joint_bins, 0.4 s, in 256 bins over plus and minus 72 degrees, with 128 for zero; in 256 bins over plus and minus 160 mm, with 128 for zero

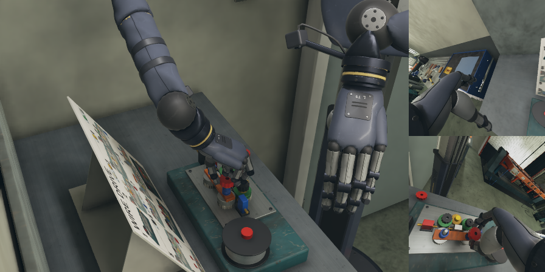R joints 47 75 -85 111 -73 53 91, 308 -277 1005, -1 -1 -100, -31 95 0, 26, tips 14 26 124, 24 66 126, 6 67 125, -10 42 56, -22 42 51. L joints 94 7 -94 101 -123 89 -85, 503 -78 1239, 0 0 -100, -100 0 0, 96, tips 15 12 123, 21 -106 124, 4 -106 125, -13 -107 122, -28 -104 102. Torso joints 931. Camera 1074 -126 1739, -76 -20 -62, -26 97 0

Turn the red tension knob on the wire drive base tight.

122 136 127 136 123 103 154 29 128 128 128 128 128 128 128 128 128 127 129 128 128 128 128 128 128 128 128 128 128 128 255 128 128 128 128 128 128 128 128 128 128 128 128 128 128 128 128
